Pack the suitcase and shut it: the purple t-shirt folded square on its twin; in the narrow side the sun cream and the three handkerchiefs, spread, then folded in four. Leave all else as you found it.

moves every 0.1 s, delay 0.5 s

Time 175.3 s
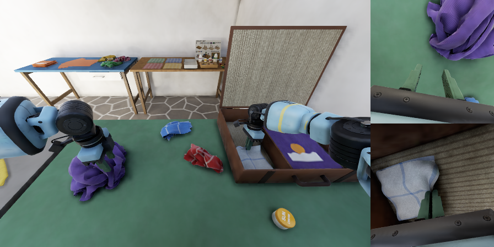C541 R579636349500598478499522598003e592555292 L424604308500600500482500598045e363539263 E500541

R500502501502501500523
R500502501502500500500
R500502502503500500500
R500501507506500500500
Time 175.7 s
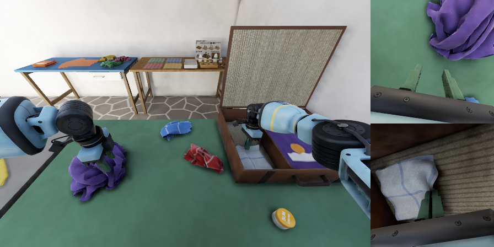C541 R579637351500596474498526596003e587558294 L424604308500600500482500598045e363539263 E500541

R500500512509500500503
R500499517510500500500
R500499520510500500500
R499499519510500500500
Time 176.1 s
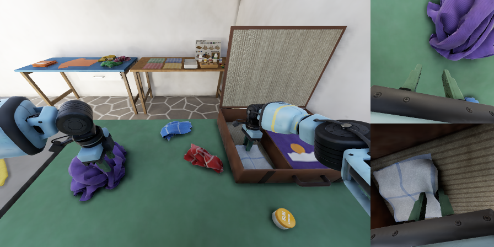C541 R579638351500597476499524597026e588558293 L424604308500600500482500598045e363539263 E500541

R499497514509500500500
R500488506506500500500
R501479499
R501470495e513476494
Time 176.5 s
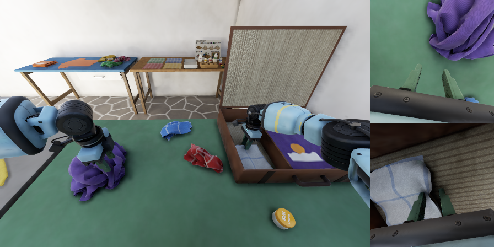C541 R579638356500599487499513599029e591556292 L424604308500600500482500598045e363539263 E500541

R500464492500500500505
R501463488
R502466482499500500503
R503466476
